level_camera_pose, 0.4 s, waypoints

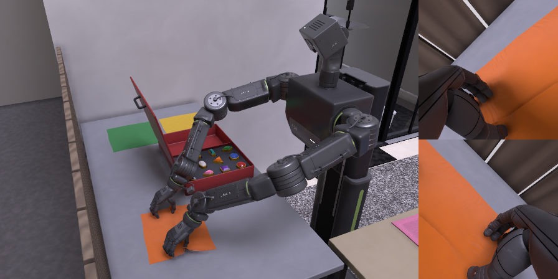R -189 938 1044, 0 100 -1, -93 -1 -38, 48, tips 14 9 104, 17 68 105, 3 70 105, -11 66 102, -23 68 92. L -126 938 871, -1 100 0, 92 1 38, 43, tips 13 -12 104, 18 -67 105, 4 -67 105, -11 -65 102, -23 -66 92. Base. Camera 951, -1 51 86, 100 2 0
R453735511500600499407499462048t500500500i500500500m500500500r500500500l500500500 L469735468499600500592501538043t500500500i500500500m500500500r500500500l500500500 B500500500

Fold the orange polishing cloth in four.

R453735511499600499407499462000t501533494i500480497m500486498r500491500l500491500 L468735468499600500593501538001t501474495i500516497m500511499r500509500l500509500
